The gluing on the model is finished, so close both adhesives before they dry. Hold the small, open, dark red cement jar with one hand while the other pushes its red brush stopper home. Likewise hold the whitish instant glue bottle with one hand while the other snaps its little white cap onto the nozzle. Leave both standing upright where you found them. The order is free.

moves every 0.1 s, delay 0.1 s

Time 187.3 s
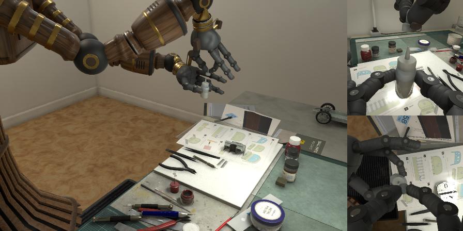C525 R530565487521594528582499443003t500487645i523591639m500508647r477591639e445550452 L528584491547517413412500452018t500520644i523423645m500483646r477423645e418559540

R500509500
hold
R502502500
hold
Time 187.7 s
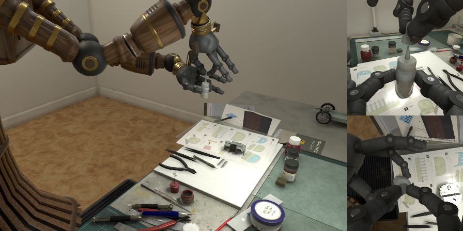C525 R529567488520594528583499444003t500487645i523591639m500508647r477591639e444551453 L528584491547517413412500452018t500520644i523423645m500483646r477423645e418559540

hold
R501503499500500498500
R500504500499500497500
R500507501
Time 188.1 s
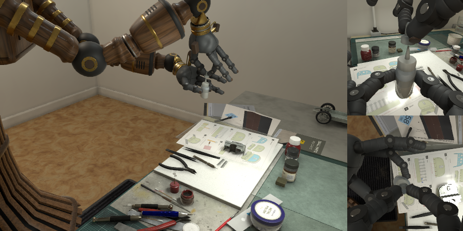C525 R529568488522594528583497444003t500487645i523591639m500508647r477591639e443552453 L528585491547517413412500452018t500520644i523423645m500483646r477423645e418559540

R501509501
R501510500
R501510499
R502510499
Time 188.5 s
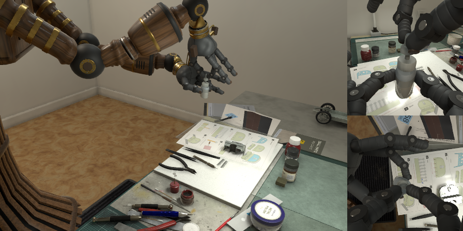C525 R529570489523594527582496444003t500487645i523591639m500508647r477591639e442553454 L528584491547517413412500452018t500520644i523423645m500483646r477423645e418559540

R502509500
R501508500
R501509500
R501510500
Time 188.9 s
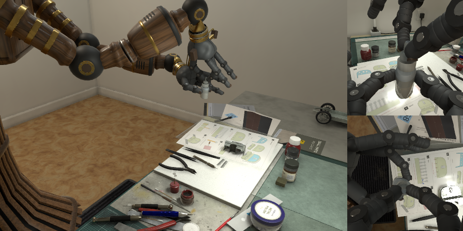C525 R529573489523593527582496444003t500487645i523591639m500508647r477591639e441554454 L528585491547517413412500452018t500520644i523423645m500483646r477423645e418559540

R501510499
R501509499
hold
R501504499
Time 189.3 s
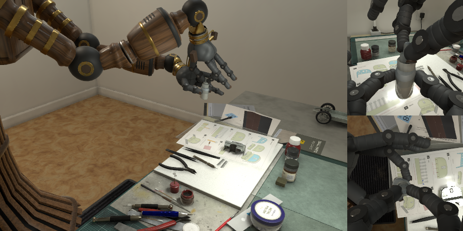C525 R529574489523593527583496444003t500487644i523591639m500508646r477591639e441555453 L528585491547518413412499452019t500519644i523423645m500483646r477423645e418559540

R501499499
R501497499
R501497499
hold
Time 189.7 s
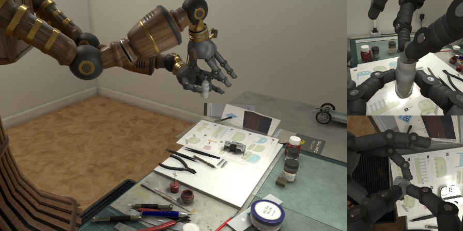C525 R529572489523593527582496444003t500487645i523591639m500508647r477591639e441554454 L528584491547517413412500452018t500519644i523423645m500483646r477423645e418559540

hold
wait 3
Rt500504498m500494498
Rt500501499m500498499
Rt500499500m500501500
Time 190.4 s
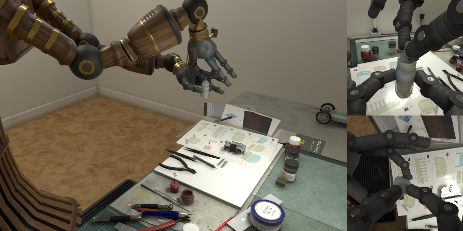C525 R529572489523594527582496444003t500487645i523591639m500508647r477591639e441554454 L528584491547517413412500452018t500519644i523423645m500483646r477423645e418559540

Rt500498500m500502500
R502501499t500497500m500503500
Rt500495500m500504500
Rt500488500i500505496m500513500r500506496
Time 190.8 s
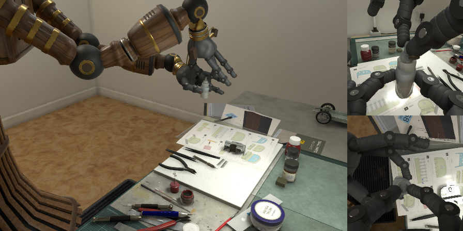C525 R529571489523593527583496444008t500485645i523591639m500511647r477591639e441554454 L528585491547517413412500452018t500519644i523423645m500483646r477423645e418559540

Rt500490500i500506495m500513500r500506495
Ri500509493
Ri500508494r500504497
Rr500505496
